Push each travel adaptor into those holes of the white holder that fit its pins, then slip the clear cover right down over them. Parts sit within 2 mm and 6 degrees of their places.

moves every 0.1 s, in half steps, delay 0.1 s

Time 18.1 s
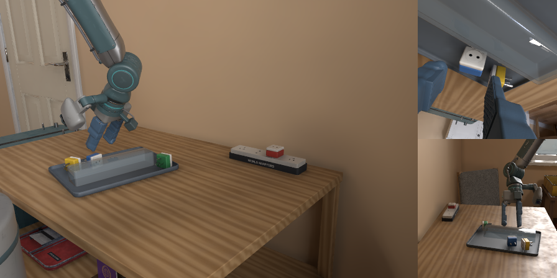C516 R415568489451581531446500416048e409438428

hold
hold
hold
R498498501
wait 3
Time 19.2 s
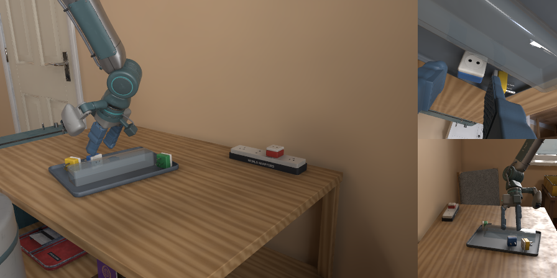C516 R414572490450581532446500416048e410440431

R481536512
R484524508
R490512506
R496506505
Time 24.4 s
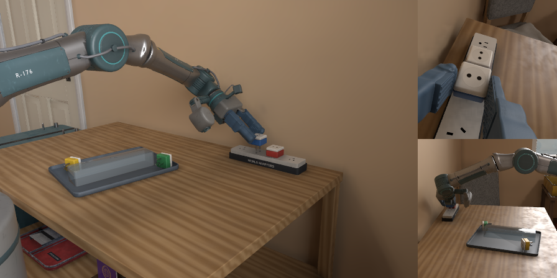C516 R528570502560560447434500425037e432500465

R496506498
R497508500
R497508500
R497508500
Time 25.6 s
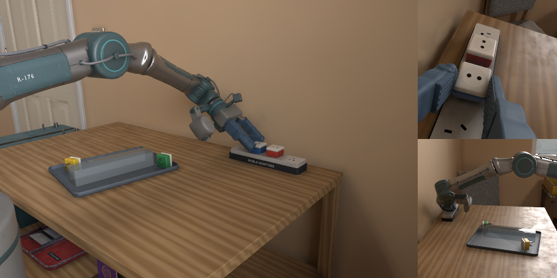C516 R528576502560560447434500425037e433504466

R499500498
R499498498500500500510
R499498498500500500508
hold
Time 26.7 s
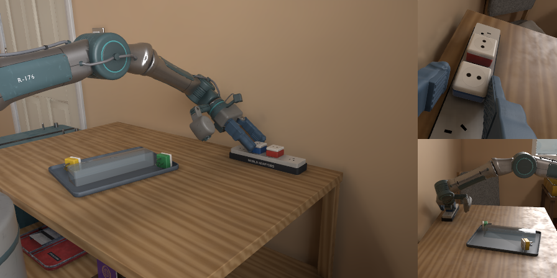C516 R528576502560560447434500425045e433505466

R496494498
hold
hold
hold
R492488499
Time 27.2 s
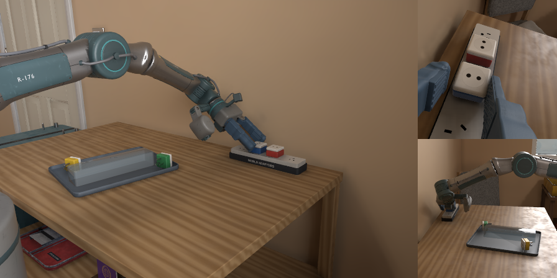C516 R528576502560560447434500425045e433504466

R484476503500500500494
R476458512
R468450515503502500500
R444454506515514505500
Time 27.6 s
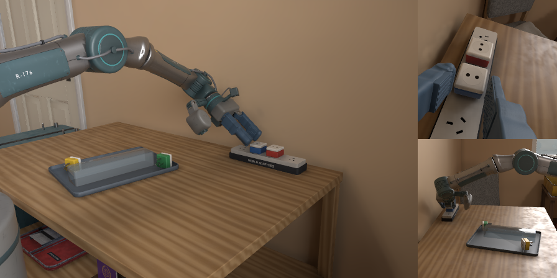C516 R525571504560560447434500425039e431501466

R420472490530530511500
R403494479541544516500
R394514472544554520500
R386522469542560521500
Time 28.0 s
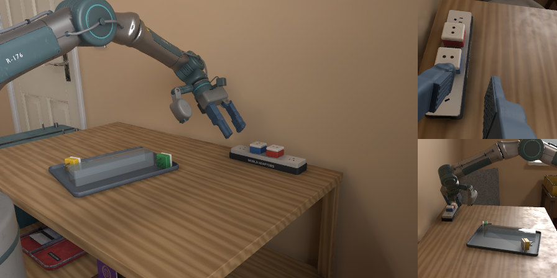C516 R509567502543575450418509443039e427486464

R381518470539562520500
R379510472535566520500
R380504476529568520500
R380502480525570519500
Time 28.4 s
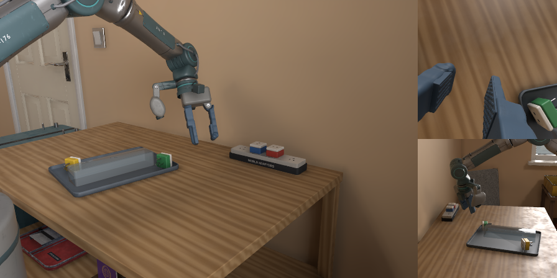C516 R488570497516589458402508480039e424470456

R379498482523570520500
R381492485517572521500
R385488489514572522500
R391488492509572522500
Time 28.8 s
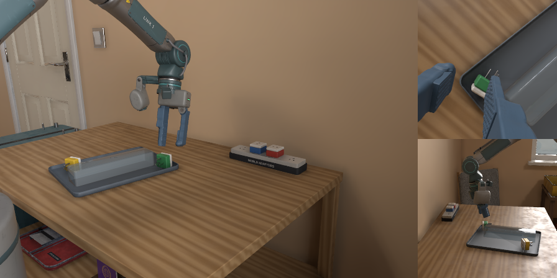C516 R460570493483595474407493536039e420458448

R394486493506574524500
R398484495501574525500
R404484497499572524500
R411484496495570526500
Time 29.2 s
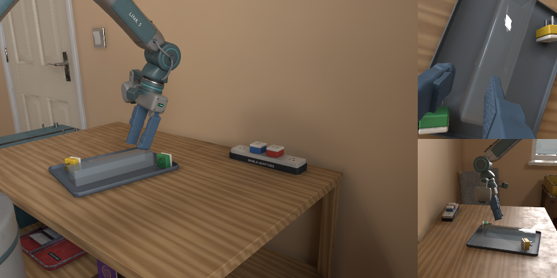C516 R442568492462592490434481572039e416450441

R417484499493570527500
R423484499489570528500
R429486500487570527500
R435488498484568529500
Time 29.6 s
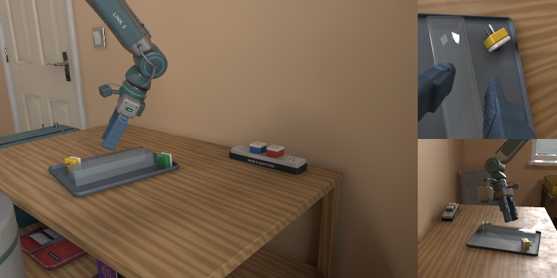C516 R423564492445583511487479597039e413444435

R440492499482566530500
R448498497480562530500
R457504498482556527500
R474518497488536518500
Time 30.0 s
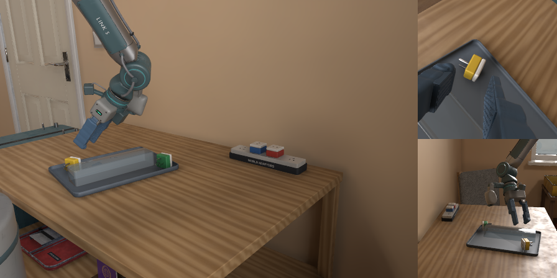C516 R411564492438573529536494593039e411441431

R488528498
R497522499
hold
R498498496500500500500
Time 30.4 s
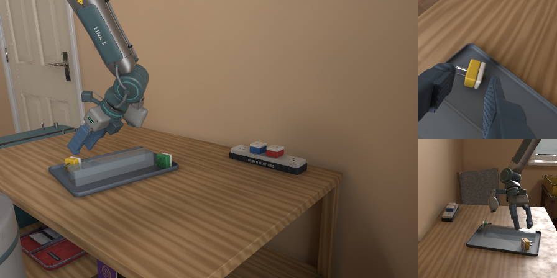C516 R409568492437571533546500589039e413443432

hold
R497500499
R490516503
R480534506
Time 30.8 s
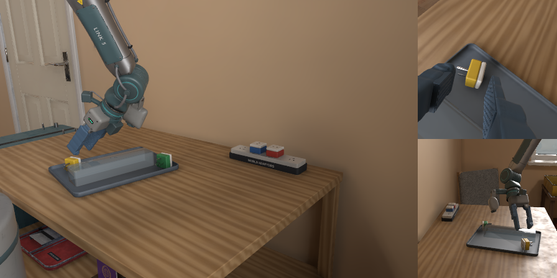C516 R409568492437570533546500589039e413443433

R475544508
R471542510500502500500
R475532508
R479522507
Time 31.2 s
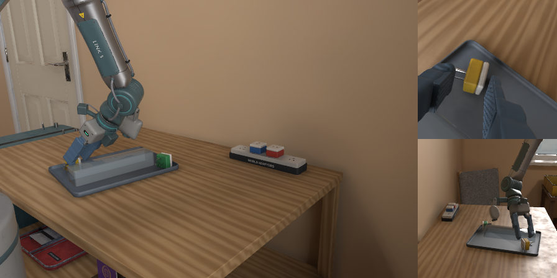C516 R403578494437570533547500588039e415447438

R486512503
R490506498
hold
hold
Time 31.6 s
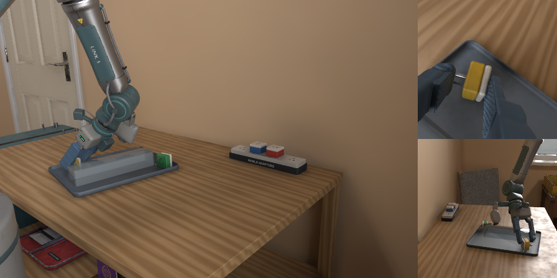C516 R401580495437570533547500588039e415449441

R499498498500500500461
hold
hold
hold
hold
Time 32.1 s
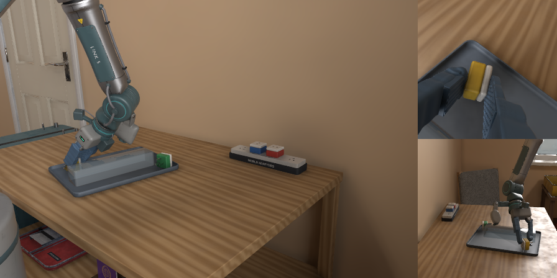C516 R401580495437570533547500588025e415449441

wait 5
R498498501
hold
hold
hold
R499474498
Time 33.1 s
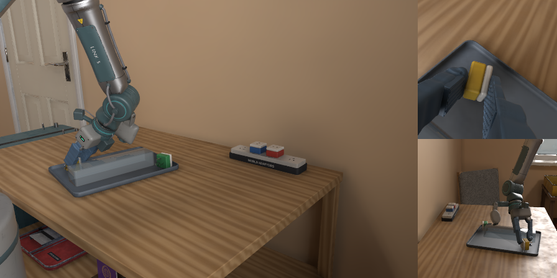C516 R401580495437570533547500588025e415449441

R502444499499498498500
R512418498501494488500
R528410497503488476500
R552426497506480457500
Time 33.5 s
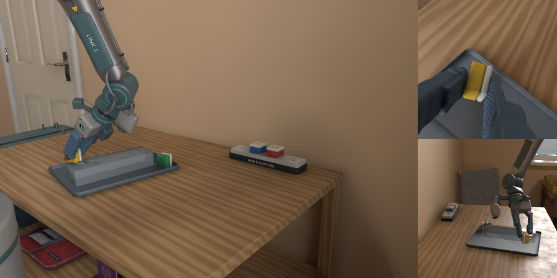C516 R402571495439572532545499589025e410442435

R574450498505474443500
R587466499504472437500
R592472499503472436500
R597474498504470435500
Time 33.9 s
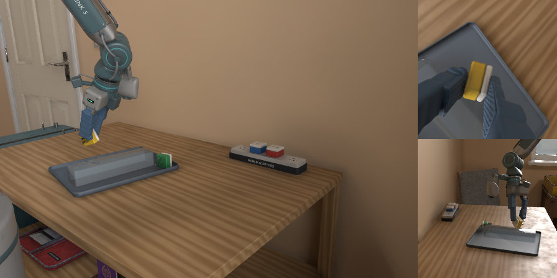C516 R416559494464589527526482595025e399433424

R602476498503470434500
R607478499503470433500
R612480500502468436500
R620486499503466436500
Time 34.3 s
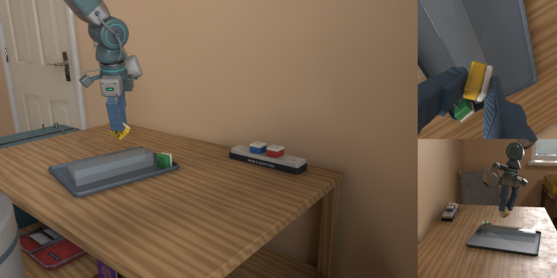C516 R437554494501597525495475597025e394429419

R624490500503464438500
R616498501502464446500
R611506501503466456500
R611516499503464462500
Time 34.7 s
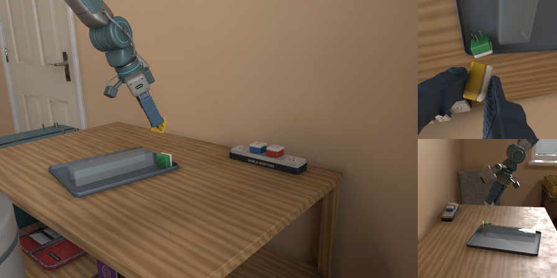C516 R462552494533589532461482591025e396430419

R616522499505460466500
R606524501504464474500
R587522499503470481500
R570522498503474485500
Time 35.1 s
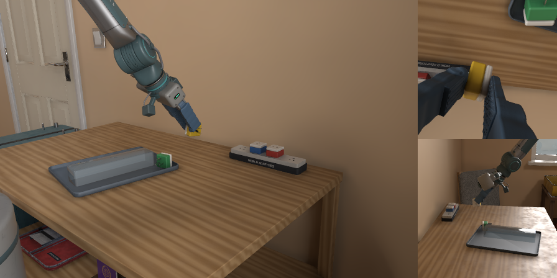C516 R482556495543579543438491578025e409436422

R571526499504472488500
R587538501505464488500
R591556500504460490500
R580572499504462492500
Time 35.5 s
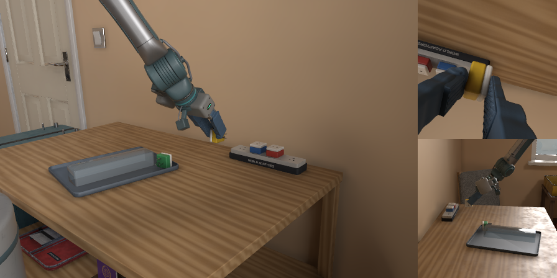C516 R501563495539573556420497560025e424444423

R557570498504472495500
R527556499502486496500
R504538500
R496522500
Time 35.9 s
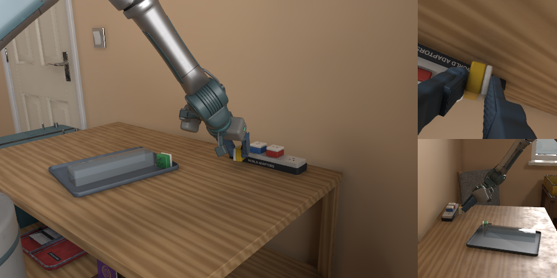C516 R514578495529571565409499542025e440458424

R497512499
R497506499
R497500499
hold
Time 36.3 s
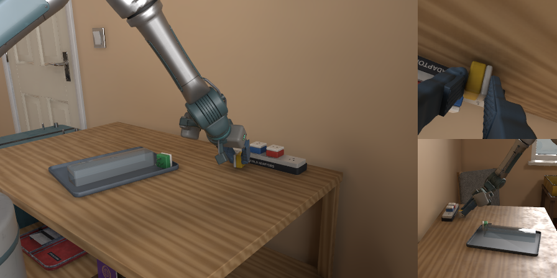C516 R514582495530571564409499542025e442461425

hold
hold
R497500499
R497502499500500500516
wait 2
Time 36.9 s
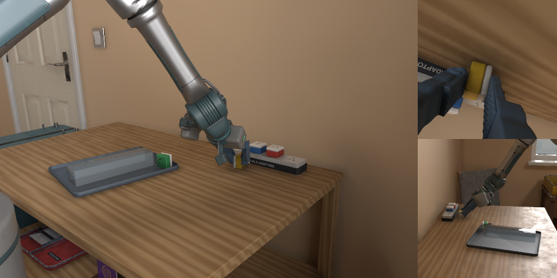C516 R514582495529571564409499542026e442461425

hold
R497496499
R492486497
R486474493500500500510
R482456484
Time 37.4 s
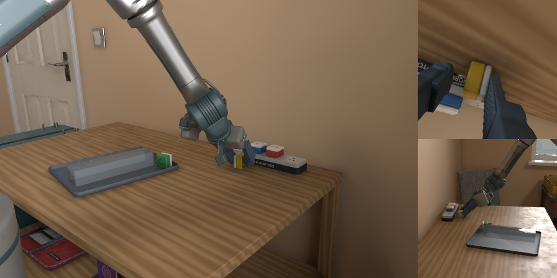C516 R513582495529571564409499542041e442461425

R489446481500504500500
R520438491496526500500
R552442506489552501500
R564456521489568501500
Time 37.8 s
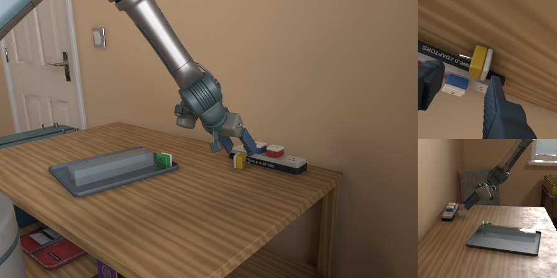C516 R513572492534571561413500549051e436453423

R560474527493572500500
R544484523497570500500
R529486521499566499500
R515484521500566497500
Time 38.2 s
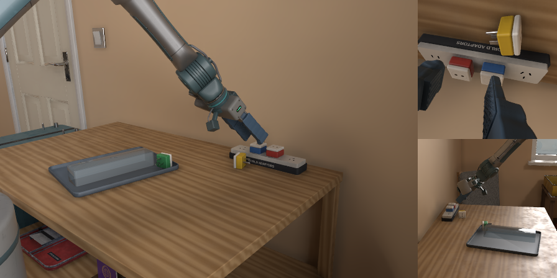C516 R525566497556575535446502584051e430454432

R498490520501570498500
R480494517502574496500
R462498517503574495500
R444502515503572492500
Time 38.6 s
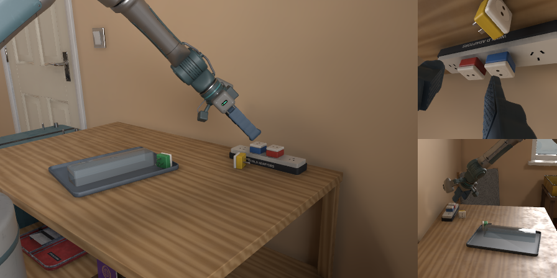C516 R526564500567574504492502600051e427460444

R428510514502570492500
R437520509499552492500
R463530503499526496500
R490524498499508498500
